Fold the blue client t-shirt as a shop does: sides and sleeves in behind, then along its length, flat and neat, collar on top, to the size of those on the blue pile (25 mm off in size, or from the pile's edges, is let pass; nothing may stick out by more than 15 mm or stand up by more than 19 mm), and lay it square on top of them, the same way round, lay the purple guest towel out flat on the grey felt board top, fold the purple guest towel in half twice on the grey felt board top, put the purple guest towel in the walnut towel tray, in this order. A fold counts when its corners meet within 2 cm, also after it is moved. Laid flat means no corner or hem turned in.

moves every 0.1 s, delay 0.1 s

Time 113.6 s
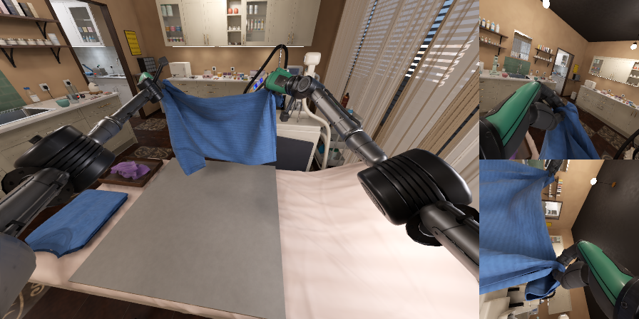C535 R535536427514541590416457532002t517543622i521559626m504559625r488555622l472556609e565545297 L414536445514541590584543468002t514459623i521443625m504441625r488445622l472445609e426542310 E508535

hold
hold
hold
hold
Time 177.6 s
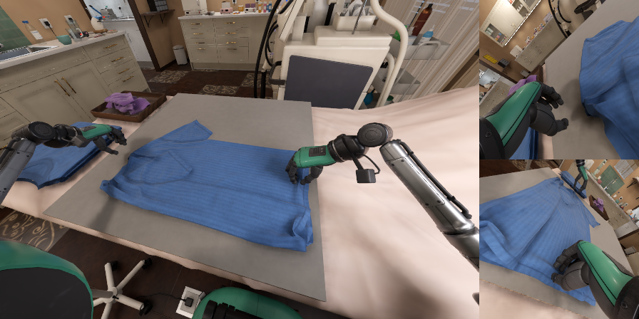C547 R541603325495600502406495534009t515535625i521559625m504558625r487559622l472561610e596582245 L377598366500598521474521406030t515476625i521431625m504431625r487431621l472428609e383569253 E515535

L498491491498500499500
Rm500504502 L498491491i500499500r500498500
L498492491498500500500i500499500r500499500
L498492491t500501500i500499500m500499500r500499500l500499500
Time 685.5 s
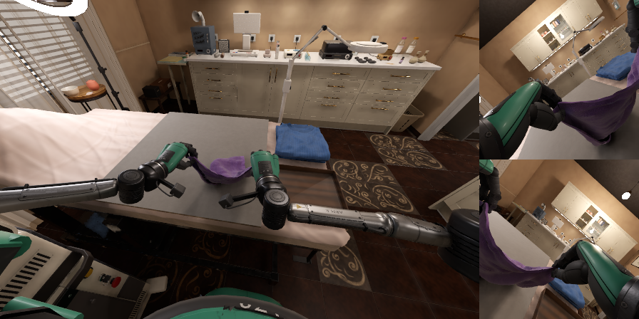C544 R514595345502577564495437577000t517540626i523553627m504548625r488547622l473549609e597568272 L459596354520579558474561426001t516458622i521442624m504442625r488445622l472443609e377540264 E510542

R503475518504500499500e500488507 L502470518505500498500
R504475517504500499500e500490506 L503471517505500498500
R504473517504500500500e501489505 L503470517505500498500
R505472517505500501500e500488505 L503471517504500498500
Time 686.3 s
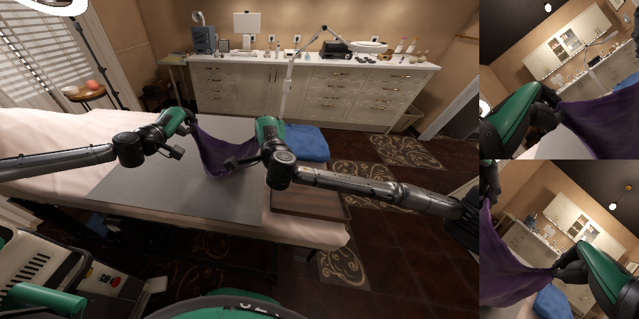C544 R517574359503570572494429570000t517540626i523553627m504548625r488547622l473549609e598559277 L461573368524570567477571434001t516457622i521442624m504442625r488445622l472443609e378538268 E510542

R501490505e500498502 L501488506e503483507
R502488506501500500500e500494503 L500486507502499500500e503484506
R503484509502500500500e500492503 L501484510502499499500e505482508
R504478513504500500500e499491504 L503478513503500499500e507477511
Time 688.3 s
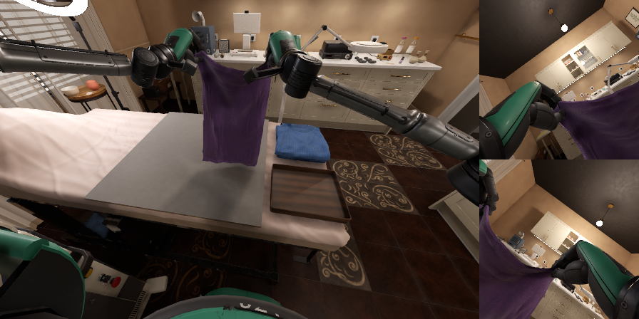C544 R525530394496553585492415553000t517540626i523553626m504548625r488547622l473549609e593542285 L469530404528554579482584449001t517457622i521442624m504442625r488445622l472443609e398507289 E510542

hold
R500499499 L500499499
hold
hold
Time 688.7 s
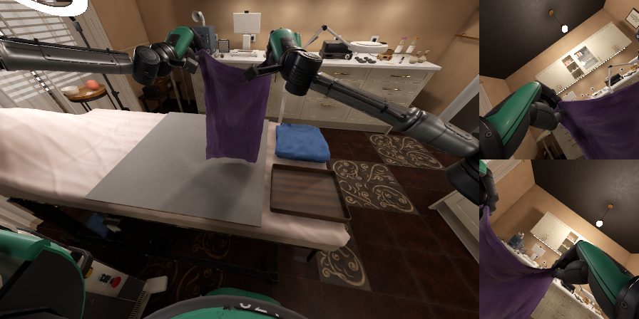C544 R525529395496553585493415553000t517540626i523553626m504548625r488547622l473549609e592541285 L469529404528553580482585450001t517457621i521442624m504442625r488445622l472443609e398507290 E510542

hold
hold
hold
hold
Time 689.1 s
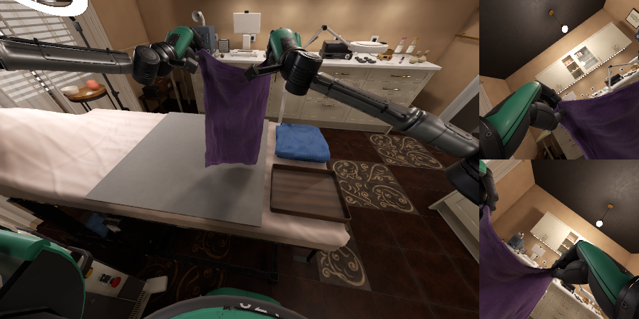C544 R525529395496553585493415553000t517540626i523553626m504548625r488547622l473549609e592541285 L469529404528553580482585450001t517457621i521442624m504442625r488445622l472443609e398507290 E510542

hold
hold
hold
hold
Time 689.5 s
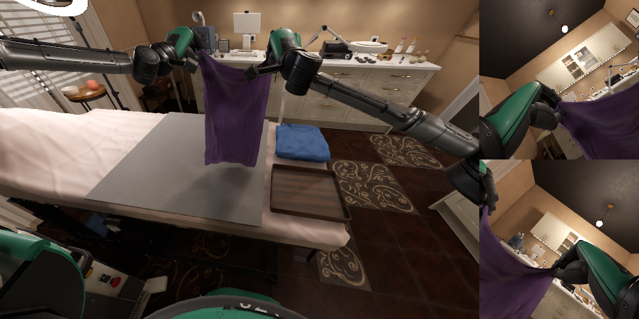C544 R525529395496553585493415553000t517540626i523553626m504548625r488547622l473549609e592541285 L469529404528553580482585450001t517457621i521442624m504442625r488445622l472443609e398507290 E510542

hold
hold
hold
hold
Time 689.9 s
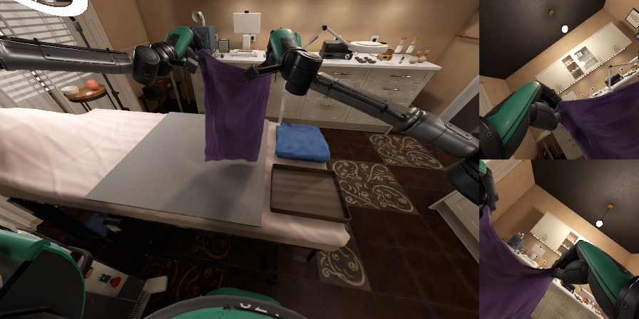C544 R525529395496553585493415553000t517540626i523553626m504548625r488547622l473549609e592541285 L469529404528553580482585450001t517457621i521442624m504442625r488445622l472443609e398507290 E510542

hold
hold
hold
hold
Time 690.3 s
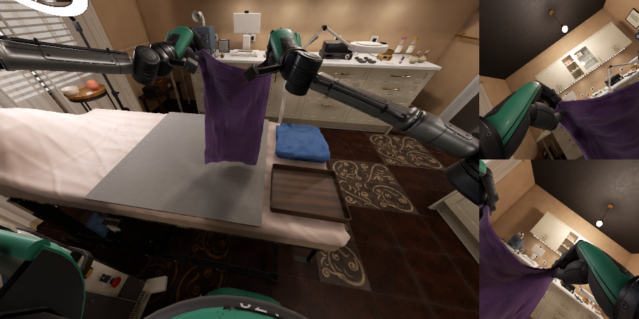C544 R525529395496553585493415553000t517540626i523553626m504548625r488547622l473549609e592541285 L469529404528553580482585450001t517457621i521442624m504442625r488445622l472443609e398507290 E510542

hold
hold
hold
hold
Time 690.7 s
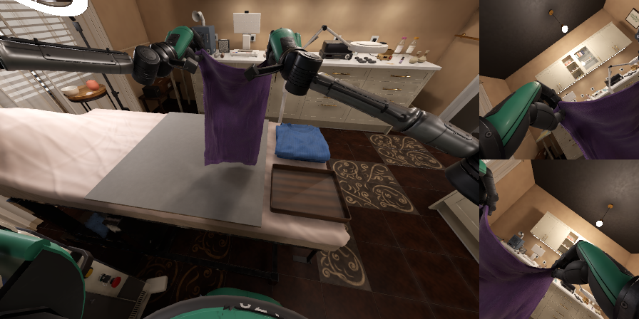C544 R525529395496553585493415553000t517540626i523553626m504548625r488547622l473549609e592541285 L469529404528553580482585450001t517457621i521442624m504442625r488445622l472443609e398507290 E510542

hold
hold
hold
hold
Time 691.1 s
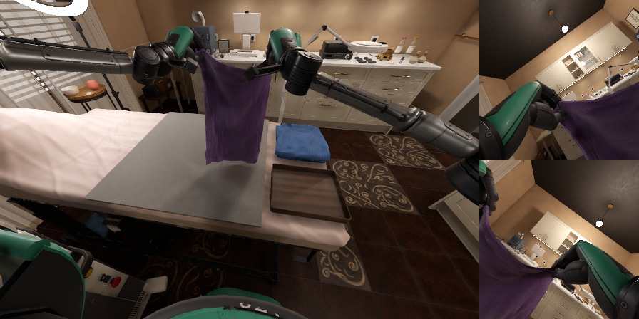C544 R525529395496553585493415553000t517540626i523553626m504548625r488547622l473549609e592541285 L469529404528553580482585450001t517457621i521442624m504442625r488445622l472443609e398507290 E510542

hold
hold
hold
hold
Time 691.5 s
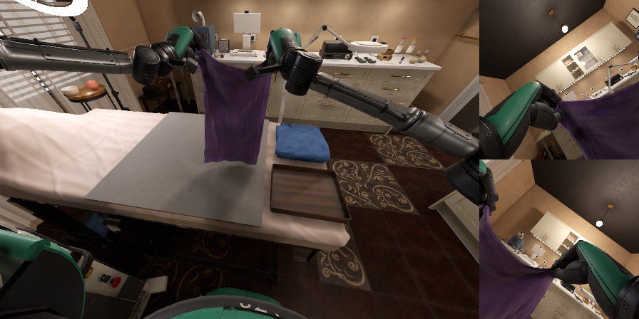C544 R525529395496553585493415553000t517540626i523553626m504548625r488547622l473549609e592541285 L469529404528553580482585450001t517457621i521442624m504442625r488445622l472443609e398507290 E510542

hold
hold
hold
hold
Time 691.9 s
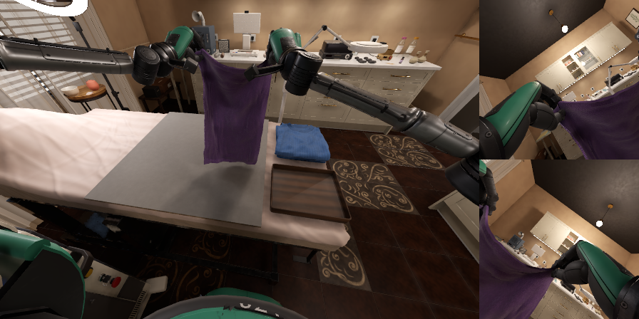C544 R525529395496553585493415553000t517540626i523553626m504548625r488547622l473549609e592541285 L469529404528553580482585450001t517457621i521442624m504442625r488445622l472443609e398507290 E510542

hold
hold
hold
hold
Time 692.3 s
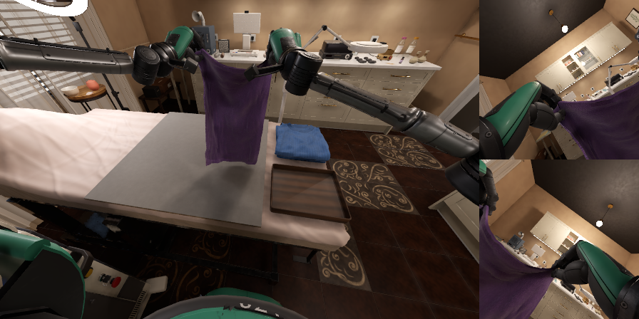C544 R525529395496553585493415553000t517540626i523553626m504548625r488547622l473549609e592541285 L469529404528553580482585450001t517457621i521442624m504442625r488445622l472443609e398507290 E510542

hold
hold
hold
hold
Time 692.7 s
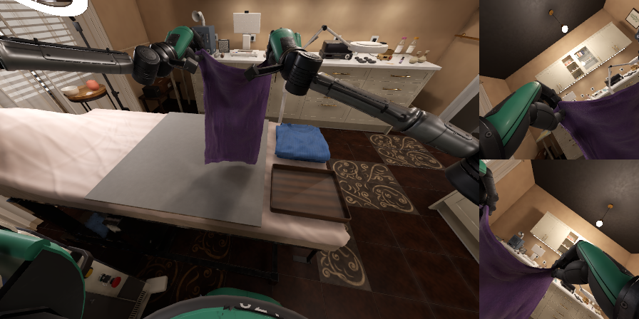C544 R525529395496553585493415553000t517540626i523553626m504548625r488547622l473549609e592541285 L469529404528553580482585450001t517457621i521442624m504442625r488445622l472443609e398507290 E510542

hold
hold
B502501502
B508503506
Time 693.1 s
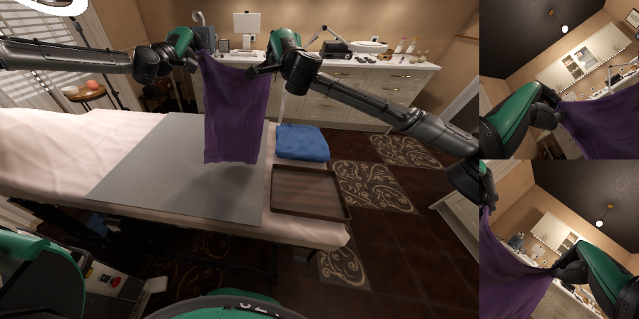C544 R525529395496553585493415553000t517540626i523553626m504548625r488547622l473549609e592541285 L469529404528553580482585450001t517457621i521442624m504442625r488445622l472443609e398507290 E510542

B516506511
B520508514
B517507512
hold
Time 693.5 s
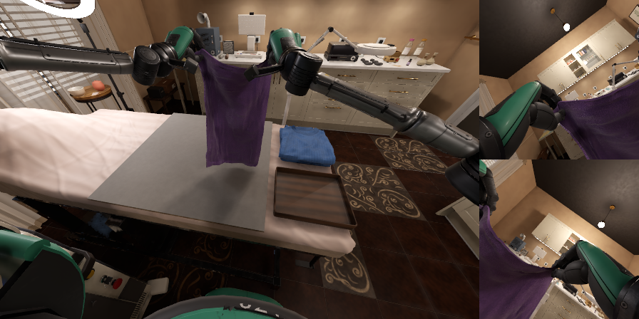C544 R525528395496553585493415552000t517540626i523553626m504548625r488547622l473549609e592541286 L469528404528553580482585450001t517457621i521442624m504442625r488445622l472443609e398507290 E510542

hold
hold
hold
hold
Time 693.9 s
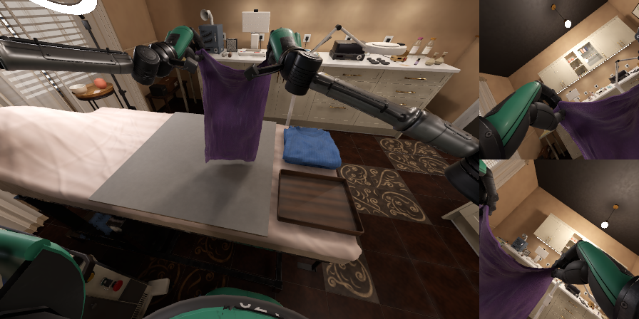C544 R525529395496553585493415553000t517540626i523553626m504548625r488547622l473549609e592541285 L469529404528553580482585450001t516457621i521442624m504442625r488445622l472443609e399507290 E510542

hold
hold
hold
hold
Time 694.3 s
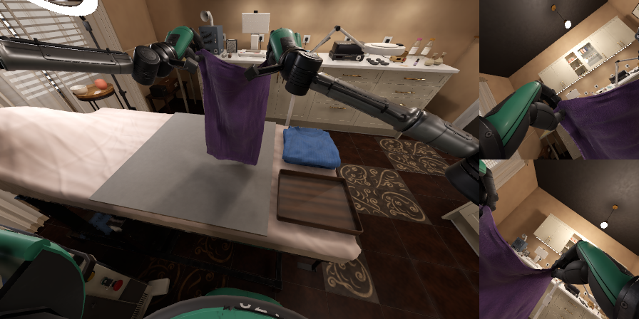C544 R525529395496553585492415553000t517540626i523553626m504548625r488547622l473549609e592541285 L469529404528553580482584450001t516457621i521442624m504442625r488445622l472443609e399507289 E510542

hold
hold
hold
R500500501
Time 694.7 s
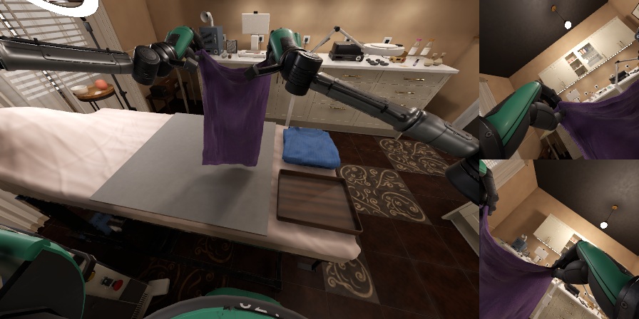C544 R525529395496553585493415553000t517540626i523553626m504548625r488547622l473549609e592541286 L469529404528553580482585450001t516457621i521442624m504442625r488445622l472443609e398507290 E510542

R500499500e500502501 L500499500e501499499
R500498499e500505502 Le504496497
R500499499e500507503 Le508495496
R500499500e501507503 L500499500e507497496
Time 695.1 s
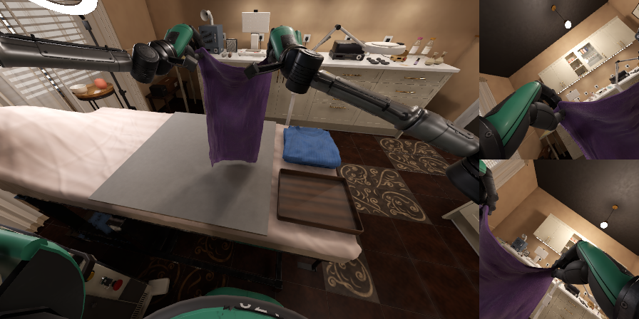C544 R525527395496553585493415553000t517540626i523553626m504548625r488547622l473549609e592541285 L469527404528553580482585450001t516457621i521442624m504442625r488445622l472443609e399505289 E510542

R500500500e501506503 L500500501e504500498
R500498500
hold
hold
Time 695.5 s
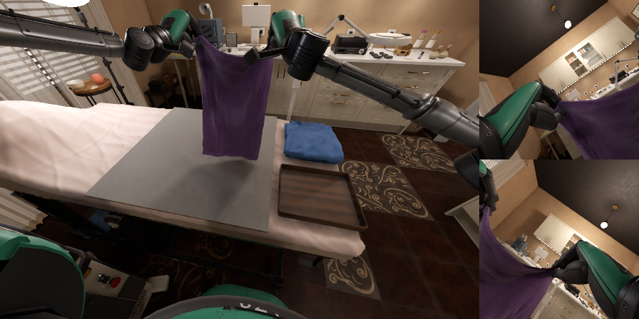C545 R524523393496553585492415553000t517540626i523553626m504548625r488547622l473549609e592538285 L469523403528553580482585450001t516457621i521442624m504442625r488445622l472443609e401499286 E510542

hold
hold
hold
hold
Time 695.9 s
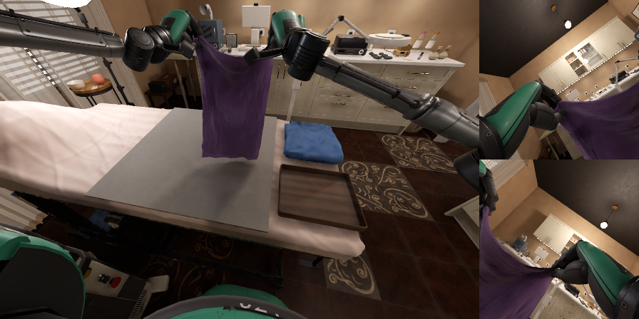C545 R525522393496553585493415553000t517540626i523553626m504548625r488547622l473549609e592538285 L469523403528553580482585450001t516457621i521442624m504442625r488445622l472443609e401499287 E510542

hold
hold
hold
hold
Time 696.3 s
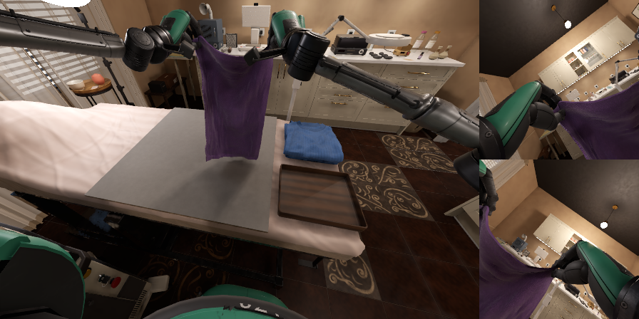C545 R525523393496553585493415553000t517540626i523553626m504548625r488547622l473549609e592538285 L469523403528553580482585450001t516457621i521442624m504442625r488445622l472443609e401499287 E510542

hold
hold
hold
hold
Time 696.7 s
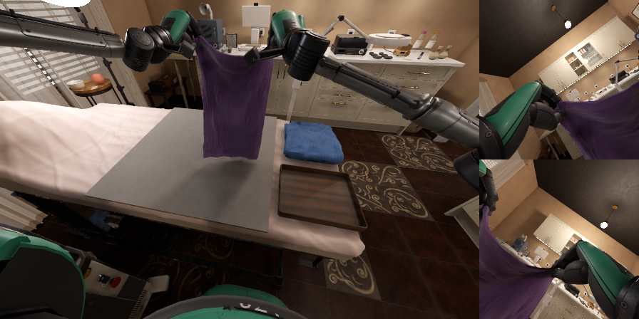C545 R525523393496553585493415553000t517540626i523553626m504548625r488547622l473549609e592538285 L469523403528553580482585450001t516457621i521442624m504442625r488445622l472443609e401499287 E510542

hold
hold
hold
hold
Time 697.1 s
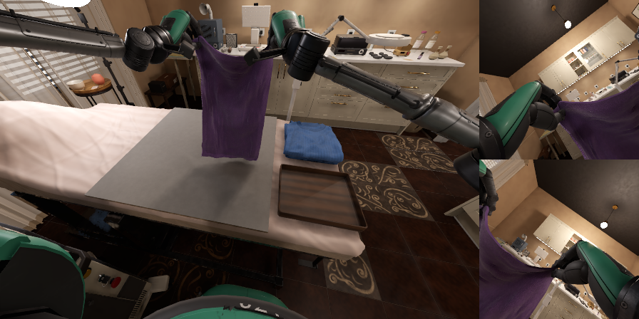C545 R525523393496553585493415553000t517540626i523553626m504548625r488547622l473549609e592538285 L469523403528553580482585450001t516457621i521442624m504442625r488445622l472443609e401499287 E510542

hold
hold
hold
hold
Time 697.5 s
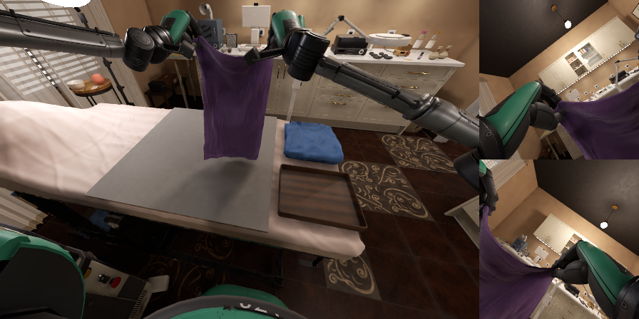C545 R525523393496553585493415553000t517540626i523553626m504548625r488547622l473549609e592538285 L469523403528553580482585450001t516457621i521442624m504442625r488445622l472443609e401499287 E510542

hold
R502499502 L501499503500501500500
R503499505 L503499506501503500500
R505499510501501500500 L505500511501504500500
